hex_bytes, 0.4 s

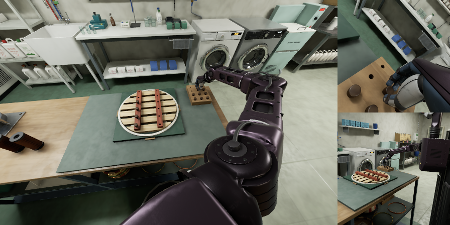R 203 501 609, 0 100 0, -30 0 95, 13, tips 12 24 104, 20 50 105, 5 50 105, -9 34 55, -18 33 50. Base. Head -38 52. Camera 569, 0 78 62, 100 0 0

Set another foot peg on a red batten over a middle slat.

90E8115917FD800782FFF8068407EA7FA7D27F18017E47F08018017DA8058047E6800800800800800
